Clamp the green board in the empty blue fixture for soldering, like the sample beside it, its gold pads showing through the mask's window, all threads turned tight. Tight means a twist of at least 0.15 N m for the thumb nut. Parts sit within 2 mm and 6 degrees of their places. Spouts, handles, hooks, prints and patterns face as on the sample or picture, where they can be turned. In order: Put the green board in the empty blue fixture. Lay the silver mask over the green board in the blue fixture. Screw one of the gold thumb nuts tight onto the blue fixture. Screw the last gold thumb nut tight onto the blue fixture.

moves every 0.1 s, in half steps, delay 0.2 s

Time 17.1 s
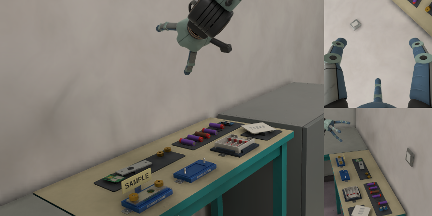C515 R515523517483529594414543471142t500418647i571541647m429541647e589449433

hold
B505498500
B517493500
B530487500
B537484500
B536484500
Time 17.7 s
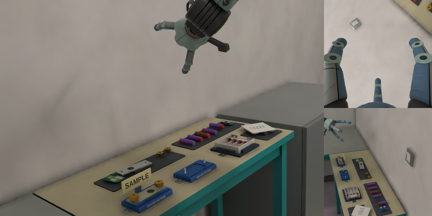C515 R513522520483529594414542471142t500418647i571541647m429541647e587450436

B525489500
hold
hold
hold
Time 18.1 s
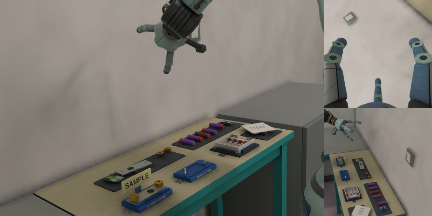C515 R500523532483529594414543471142t500418647i571541647m429541647e575449447

hold
hold
hold
hold
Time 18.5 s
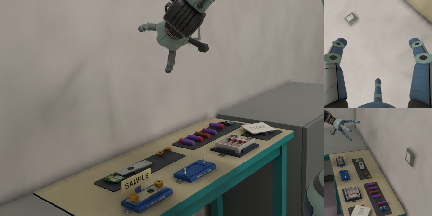C515 R502523531483529594414543471142t500418647i571541647m429541647e576450447

hold
hold
hold
hold
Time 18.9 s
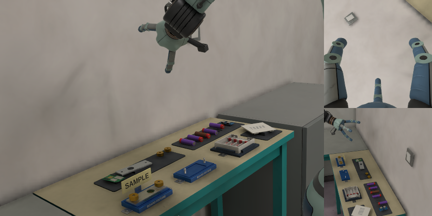C515 R502523531483529594414543471142t500418647i571541647m429541647e576449447

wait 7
R489510497499498494500t500502500i498499500m502499500
R478524493497498488500t500512500i490494500m510494500
R465536490494498483500i490494500m510494500
R458544488489500482500t500510499i491495499m509495499
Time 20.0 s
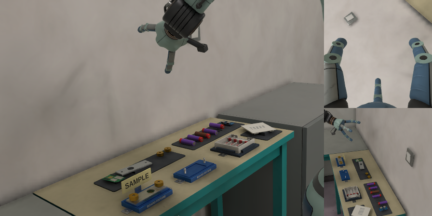C515 R501523530483530594415544471142t500419647i570541647m430540647e575450447

R453550487487502483500t500507499i491495499m509495499
R453550487486502485500t500506500i490495500m510495500
R451552487482504486500t500505500i489494500m511494500
R451552487481506488500t500506500i489494500m511494500
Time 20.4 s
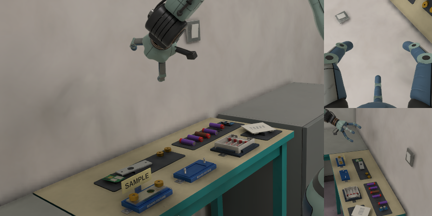C515 R494531528487537592420551468120t500431646i559534647m441534647e564453450

R451552487481506490500t500507500i490494500m510494500
R453552487481508490500t500508500i490494499m510494499
R456552488478510493500t500509500i496497500m504497500
R456552490476510496500t500509500i496497499m504497499
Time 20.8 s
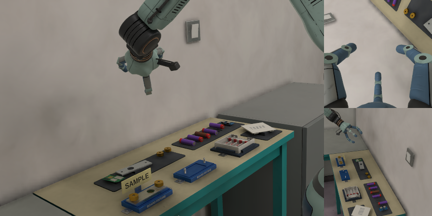C515 R484543525495549587424555464096t500439646i546527647m454527647e551459452

R456552490474510496500t500509500i497498499m503498499
R456554490473510499500t500503500i498499501m502499501
R456554490473510500500t500509499i487493497m513493497
R458554490471510501500t500504499i499500499m501500499
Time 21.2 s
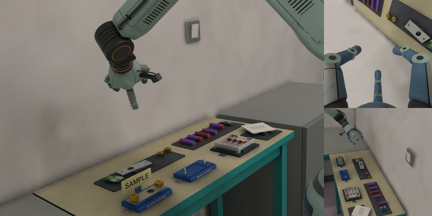C515 R473557522505565576424552461076t500451646i539522646m461522646e540468455

R460556489470510503500t500509499i490494497m510494497
R461556491468510506500t500500499i505503500m495503500
R463556493467508506500
R466558494467508506500
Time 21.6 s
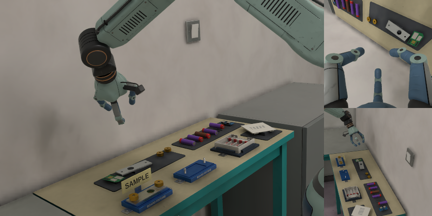C515 R464570519511580559420542457061t500458646i532519644m468519644e530478460

R466560494465510509500
R468560496466510511500
R472560497464508511500
R477560498464508511500
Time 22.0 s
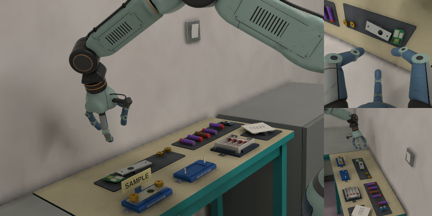C515 R457582517511591539416529455067t500457645i536521644m464521644e523489466

R481554499470508512500
R485544500476506510500
R492532500481504507500
R496522499487502505500
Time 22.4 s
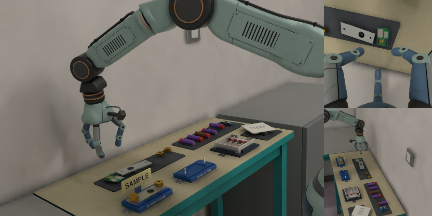C515 R450596516504599511411508456068t500457645i536521644m464521644e520500474

R498510500493502504500
hold
hold
hold
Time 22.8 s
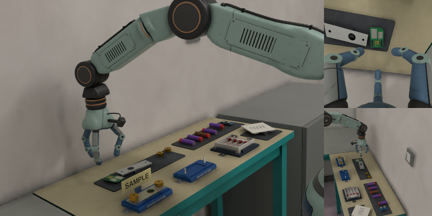C515 R448602515500600500409500458068t500457645i536521644m464521644e519504478

R516514508498500507500
R532528521495500512500
R543538531492500516500
R541546531492500518500
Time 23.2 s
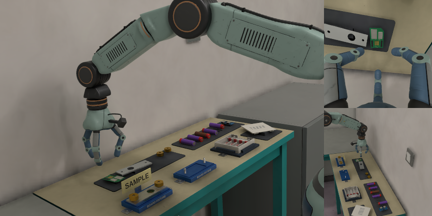C515 R450603516498600499409498458068t500457645i536521644m464521644e520503478

R528542520495500512500
R510532508
R505518503
R509506502
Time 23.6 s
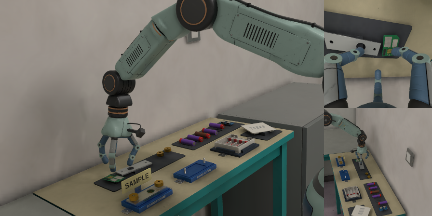C515 R457612521487599494410485458068t500457645i536521644m464521644e525501484

R514500505
R516500506
R516500506
R512498505
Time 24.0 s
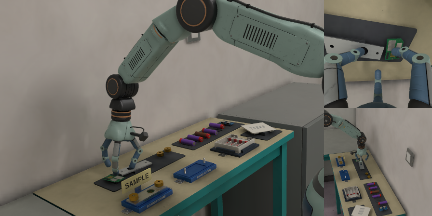C515 R459614522487599494410485458068t500458645i536521644m464521644e525501485

R496490499501500498500
R477482489502500493500
R453490477505502488500
R437504470508502484500
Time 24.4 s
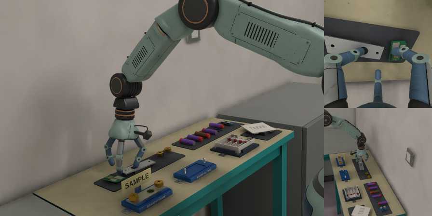C515 R461613523487599494410486458068t500458645i536521644m464521644e526500485

R444508475508500484500
R463506484505500488500
R482502492
hold
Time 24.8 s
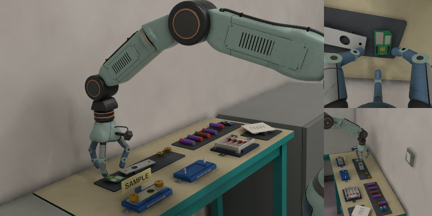C515 R450613518498600499409498458068t500457645i536521644m464521644e518509480

hold
hold
R500508500t500505494i496497494m504497494
R500514500
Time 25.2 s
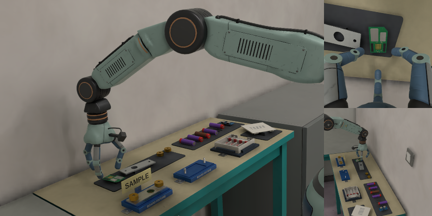C515 R448613517500600500409500459068t500457645i536521644m464521644e517513480

R500516500t500505494i496498494m504498494
R500514500t500504497i499500500m501500500
R500512500t500503500i496498500m504498500
R500512500t500501499i498499497m501499497
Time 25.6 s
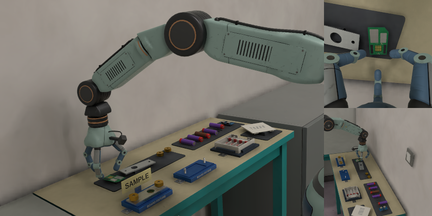C515 R448616517500600500409500459057t500463638i532518638m468518638e516514480

R500512500t500500501i498499499m502499499
R500510500t500502500i496498497m504498497
Rt500500498i501500499m499500499
Rt500501499i499499499m501499499
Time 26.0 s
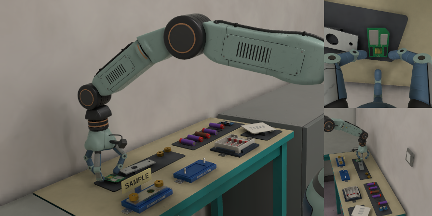C515 R448618517500600500409500459052t500465638i529517637m470517637e516516480

Rt500499499i503501500m498501500
Rt500499499i502501500
Rt500503497i497499497m503499497
R500504500t500505497
R500506500500502500500t500505497m503498497
Rt500499500i501500500m499500500
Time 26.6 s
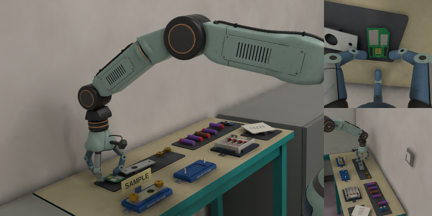C515 R448619517500600500409500459052t500466636i530517636m471517636e516516480

Rt500502498i496498498m503498498
Ri496497497m504498498
hold
Rt500503499
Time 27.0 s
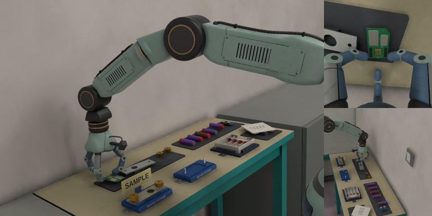C515 R448619517500600500409500459045t500469633i526515633m474515633e516517480

R500498500i497498499m502499499
R500482500t500504499i496497499
R504462499500502500500i498497499m501499500
R519442501502512500500t500502500i499497500m500500501
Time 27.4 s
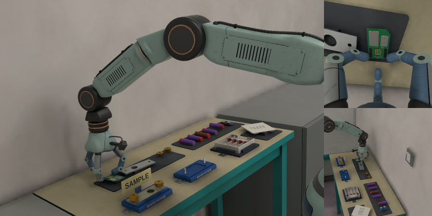C515 R448619517500600500409500459040t500471632i524515632m478513631e516516480

R538436505501524498500m499501502
R565454506503540497500
R587482509505554497500t500501499i499498499m499501500
R595496509505560497500
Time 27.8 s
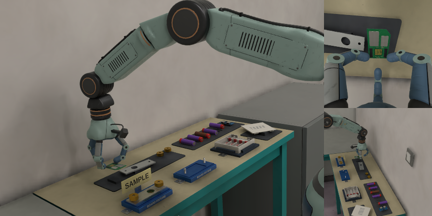C515 R452608517501600501405501468039t500471633i524515633m478513632e519505479

R598498511505562497500m499500500
R598500511505562497500t500501500i500498500
R599500510505564497500
R599500508508564498500
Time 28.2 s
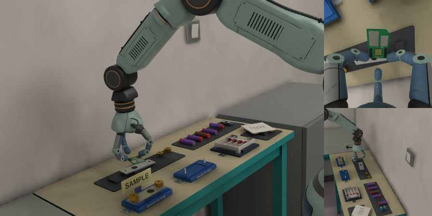C515 R470606519503600504400503506040t500471633i524515632m477514632e528490479

R597500509508562498500
R598500511508562500500i499499499m499501500
R598500511508562500500
R597500509508560500500
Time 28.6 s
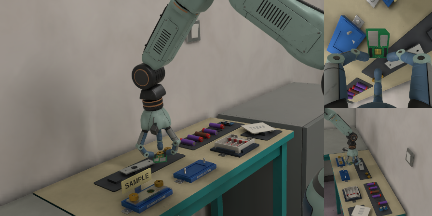C515 R494606522507599507418501557041t500471633i525515633m477513632e537480479

R593502510510560500500
R579512509508552500500
R561524505506538500500
R534528504504522499500
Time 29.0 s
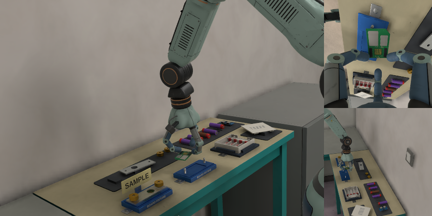C515 R516606524510599511452495588041t500471633i525515633m476514632e546473480

R511524501502508500500
R502516500
hold
hold
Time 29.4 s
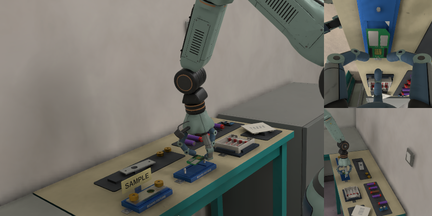C515 R525611525512599512470492595041t500471633i525515633m476514632e546475482

hold
R498508499
R496516499500502502500
R496518499
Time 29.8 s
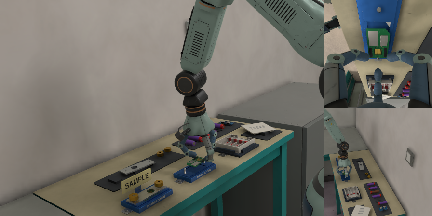C515 R525612524512599512470492595041t500471633i525515633m476514632e546475483

R498516499500500502500
R499512496
R499508496
R497504497
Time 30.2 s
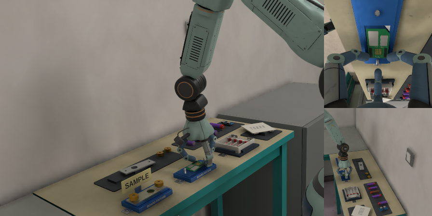C515 R524615524511599512471492595041t500471633i525515633m476514632e544477484

hold
R500502498
hold
hold
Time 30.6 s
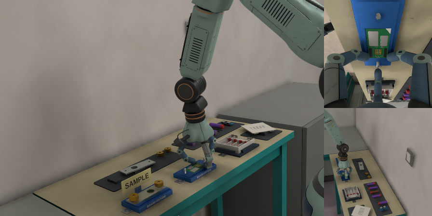C515 R524616524511599512470491595041t500471633i525515633m476514632e544478484

hold
R500498500i499500500
R500496500t500500499i499500500
R500494500t500498500i502501500m498501500
R500492500t500496501i504502502m496502501
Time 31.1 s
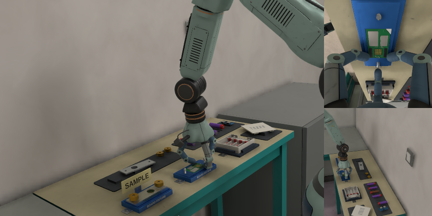C515 R524617523511599512470491595041t500471633i525515633m476514632e544478484

R500480500t500496501
R492468502t500497501i502501501
R464468505501502496500
R433476511504506493500t500500501
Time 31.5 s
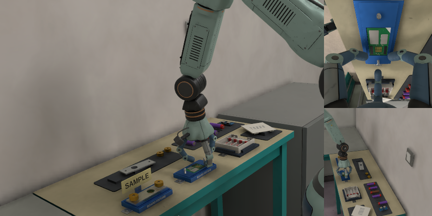C515 R524615523511599512470491595047t500468633i527516634m474515633e545476483

R413488514508508490500t500501500
R407498515508508490500
R405500516508506492500
R405500516510506491500
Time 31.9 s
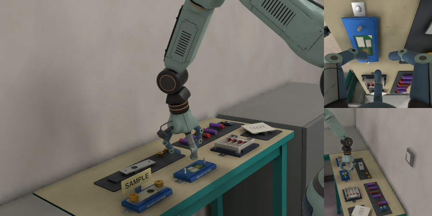C515 R511609526516598515474490596049t500467634i528517634m472516633e540478480

R407502515510508491500
R409502515508506492500
R419506514509504494500
R435512512507504496500
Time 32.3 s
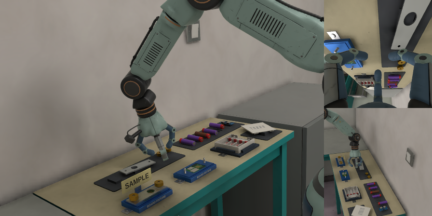C515 R493609529523595519477486596049t500468634i528517634m472516633e529491480

R460518506503504497500
R484520504502502500500
R496514501
hold
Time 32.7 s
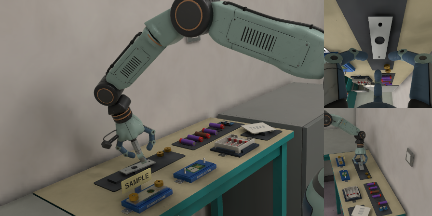C515 R477611532529593523481482597049t500468634i528517634m472516633e521504480

hold
hold
R500508500
R498516500
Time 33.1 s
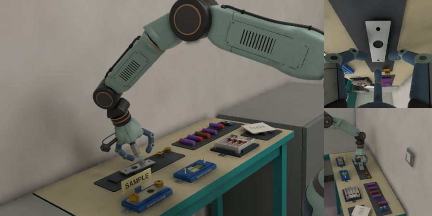C515 R476613532529593524481481596049t500468634i528517634m472516633e520506480

R498518500
R500516500
hold
hold
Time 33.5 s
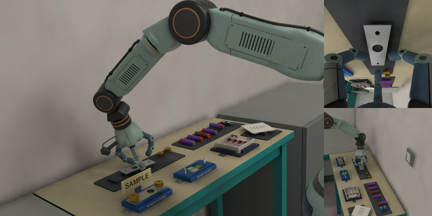C515 R476615532529593524481481596049t500468634i528517634m472516633e519508481

hold
R500502500t500504499i496497499m504498500
hold
hold
Ri497498499m503498499
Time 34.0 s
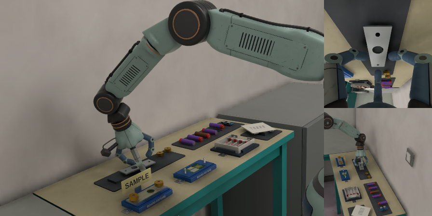C515 R476617532529593524481481596049t500468634i528517634m472516633e519508481

hold
Rt500497501
Rt500499500i496497498m503498499
R500498500t500502499i494496496m505497497
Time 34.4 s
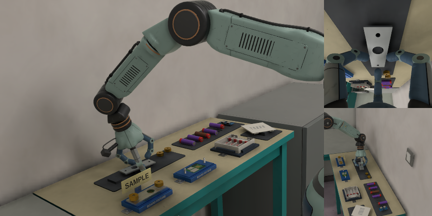C515 R476617532529593524481481596040t500471633i524514633m477513632e519508481

R500482500t500505497i492495496m507496497
R502462500500504502500i494495497m505497498
R513452495502524510500
R526454489505548519500i497493498
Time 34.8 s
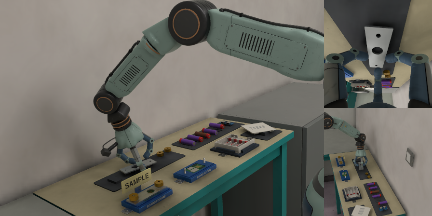C515 R476615532529593524481481596036t500469633i521514632m481511630e519507481

R532470488504562524500
R534488487502568524500
R532496486500568525500
R533498485500570523500
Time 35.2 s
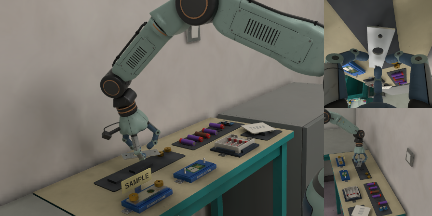C515 R479607530524595520507478597033t500470633i521515632m484509629e525496480

R533498485497570519500
R534498487496570517500
R533500485494570516500
R533500485492570516500
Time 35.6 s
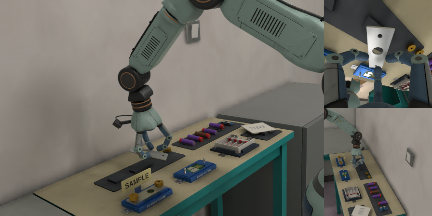C515 R487606526514599508564485575033t500470633i521514633m484509629e532488481

R534500487491572515500
R534500487488570511500i496492497
R533500485485570508500
R533500485485570508500
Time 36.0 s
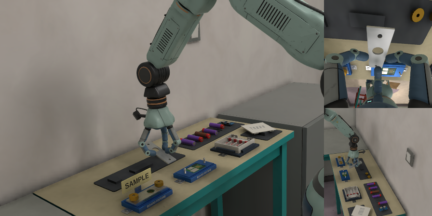C515 R495606523503600499595497530033t500470633i521514633m484509629e538482483

R534500487485570506500
R534500487483570504500
R533500485478570503500
R533500485478568501500
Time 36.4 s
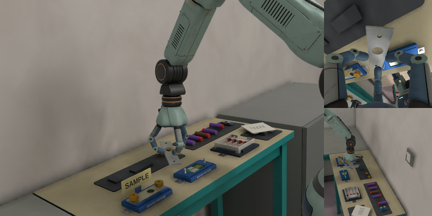C515 R501606520495599490598504483034t500469633i521514633m484509629e544478484

R533500485477568498500
R533500485474566496500
R530502488476560496500
R527508491481550497500
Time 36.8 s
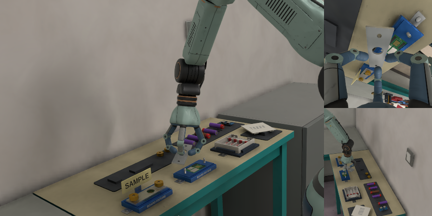C515 R509606516484596479571496429034t500469633i521514633m484509629e549476487

R518514491485532498500
R509518496491516498500
R504512499
R500504500500502500500
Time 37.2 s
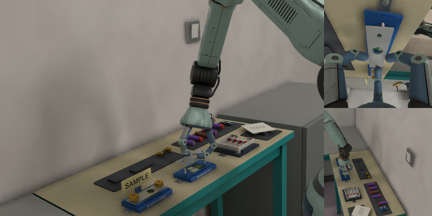C515 R514608513477593472540483410034t500469633i521514633m484509629e552476490

hold
hold
R500500500
R500504500500498498500
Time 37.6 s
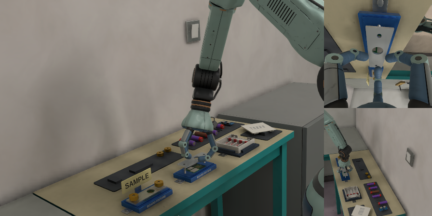C515 R515609513476593471536481409034t500469633i521514633m484509629e552477491

R502508500500496498500
R502510500
R500510500
R500512500
R500512500
